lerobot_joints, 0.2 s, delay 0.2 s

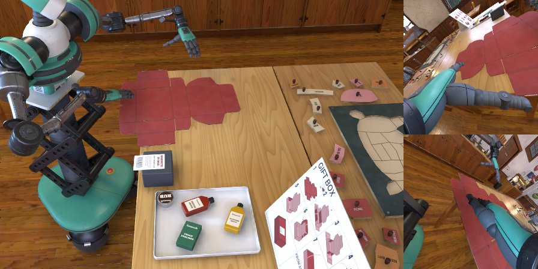R joints 62 49 -91 138 40 -43 20, 266 41 842, 4 17 -98, 24 96 17, 32, tips 65 98 76, 26 140 101, 4 151 105, -17 141 102, -38 119 90. L joints 2 60 24 76 99 -84 -64, 421 527 880, 3 -16 -99, -74 66 -13, 96, tips 100 21 78, 27 -143 97, 4 -153 102, -18 -145 97, -35 -115 95. Torso joints 246. Base. Camera 1085 -1116 1892, -25 71 -66, 95 33 -1
{"right_j1.pos": 62.0, "right_j2.pos": 48.9, "right_j3.pos": -91.3, "right_j4.pos": 137.7, "right_j5.pos": 39.6, "right_j6.pos": -43.3, "right_j7.pos": 19.8, "right_grip.pos": 33, "right_thumb_x.pos": 65.5, "right_thumb_y.pos": 98.4, "right_thumb_z.pos": 75.8, "right_index_x.pos": 26.0, "right_index_y.pos": 140.2, "right_index_z.pos": 101.2, "right_middle_x.pos": 4.0, "right_middle_y.pos": 150.5, "right_middle_z.pos": 104.6, "right_ring_x.pos": -17.0, "right_ring_y.pos": 141.0, "right_ring_z.pos": 102.0, "right_little_x.pos": -38.0, "right_little_y.pos": 119.4, "right_little_z.pos": 90.0, "left_j1.pos": 2.3, "left_j2.pos": 59.7, "left_j3.pos": 24.3, "left_j4.pos": 75.6, "left_j5.pos": 98.6, "left_j6.pos": -84.2, "left_j7.pos": -64.3, "left_grip.pos": 100, "left_thumb_x.pos": 99.7, "left_thumb_y.pos": 20.8, "left_thumb_z.pos": 77.6, "left_index_x.pos": 26.6, "left_index_y.pos": -143.2, "left_index_z.pos": 96.8, "left_middle_x.pos": 4.4, "left_middle_y.pos": -153.2, "left_middle_z.pos": 102.0, "left_ring_x.pos": -17.6, "left_ring_y.pos": -144.8, "left_ring_z.pos": 97.2, "left_little_x.pos": -35.1, "left_little_y.pos": -114.8, "left_little_z.pos": 94.6, "t1.pos": 246.3, "forward.pos": 0.0, "left.pos": 0.0, "turn_left.pos": 0.0}

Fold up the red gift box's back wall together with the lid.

{"right_j1.pos": 57.9, "right_j2.pos": 50.5, "right_j3.pos": -92.7, "right_j4.pos": 136.5, "right_j5.pos": 34.4, "right_j6.pos": -39.1, "right_j7.pos": 19.2, "right_grip.pos": 31, "right_thumb_x.pos": 55.5, "right_thumb_y.pos": 103.5, "right_thumb_z.pos": 74.8, "right_index_x.pos": 26.5, "right_index_y.pos": 145.4, "right_index_z.pos": 94.8, "right_middle_x.pos": 4.1, "right_middle_y.pos": 153.2, "right_middle_z.pos": 101.5, "right_ring_x.pos": -17.5, "right_ring_y.pos": 141.7, "right_ring_z.pos": 100.5, "right_little_x.pos": -40.1, "right_little_y.pos": 122.8, "right_little_z.pos": 85.7, "left_j1.pos": 3.8, "left_j2.pos": 57.5, "left_j3.pos": 23.1, "left_j4.pos": 72.6, "left_j5.pos": 99.5, "left_j6.pos": -83.9, "left_j7.pos": -67.3, "left_grip.pos": 100, "left_thumb_x.pos": 112.1, "left_thumb_y.pos": 14.2, "left_thumb_z.pos": 61.0, "left_index_x.pos": 27.1, "left_index_y.pos": -143.7, "left_index_z.pos": 96.3, "left_middle_x.pos": 4.4, "left_middle_y.pos": -153.3, "left_middle_z.pos": 101.9, "left_ring_x.pos": -17.8, "left_ring_y.pos": -144.4, "left_ring_z.pos": 97.6, "left_little_x.pos": -37.1, "left_little_y.pos": -118.7, "left_little_z.pos": 90.6, "t1.pos": 246.2, "forward.pos": 0.0, "left.pos": 0.0, "turn_left.pos": 0.0}
